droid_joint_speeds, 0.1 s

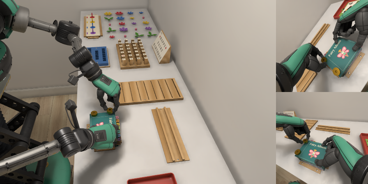R joints 23 78 -35 118 95 -27 26, 460 -188 59, -8 67 -74, 99 12 0, 38, tips 18 11 125, 16 84 125, 6 44 72, -10 41 65, -22 39 58. L joints 71 18 -74 104 35 -81 57, 484 -84 72, -2 -1 -100, -93 37 1, 8, tips 16 -32 124, 16 -65 125, 6 -45 63, -10 -43 56, -22 -41 51. Torso joints 222. Base. Camera 502 -804 719, 10 78 -62, 99 -11 2

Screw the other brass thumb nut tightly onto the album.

[0.00, 0.00, 0.00, 0.00, 0.00, 0.00, 0.00, 0.61, 0.000, 0.000, 0.000, 0.000, 0.000, 0.000, 0.000, 0.000, 0.000, 0.000, 0.000, 0.000, 0.000, 0.000, 0.000, 0.00, 0.00, 0.00, 0.00, 0.00, 0.00, 0.00, 1.00, 0.000, 0.000, 0.000, 0.000, 0.000, 0.000, 0.000, 0.000, 0.000, 0.000, 0.000, 0.000, 0.000, 0.000, 0.000, 0.000, 0.000, 0.000, 0.00]
